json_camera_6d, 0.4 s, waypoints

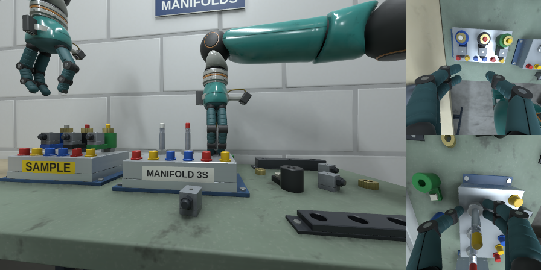R 29 29 322, -1 100 0, 0 0 -100, 34, tips 0 -26 146, 12 25 146, -12 25 146. L -357 -113 318, 1 100 1, 99 -1 -10, 44, tips 0 32 146, 12 -30 147, -12 -30 147. Base. Head 6 0. Camera 105, 0 -100 0
{"right": {"position": [0.029, 0.029, 0.322], "rotation": [1.000, 0.005, 0.002, 0.002, -0.001, -1.000], "gripper": 0.034, "thumb": [0.000, -0.026, 0.146], "index": [0.012, 0.025, 0.146], "middle": [-0.012, 0.025, 0.146]}, "left": {"position": [-0.357, -0.113, 0.318], "rotation": [0.103, -0.008, 0.995, 0.995, -0.005, -0.103], "gripper": 0.044, "thumb": [0.000, 0.032, 0.146], "index": [0.012, -0.030, 0.147], "middle": [-0.012, -0.030, 0.147]}, "base": [0.000, 0.000, 0.000], "head": [0.103, 0.002]}

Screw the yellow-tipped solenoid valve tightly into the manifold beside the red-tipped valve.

{"right": {"position": [0.026, 0.030, 0.321], "rotation": [0.719, 0.005, 0.695, 0.695, 0.005, -0.719], "gripper": 0.024, "thumb": [0.000, -0.020, 0.146], "index": [0.012, 0.020, 0.146], "middle": [-0.012, 0.020, 0.146]}, "left": {"position": [-0.357, -0.113, 0.318], "rotation": [0.102, -0.008, 0.995, 0.995, -0.005, -0.102], "gripper": 0.045, "thumb": [0.000, 0.032, 0.146], "index": [0.012, -0.030, 0.147], "middle": [-0.012, -0.030, 0.147]}, "base": [0.000, 0.000, 0.000], "head": [0.103, 0.000]}
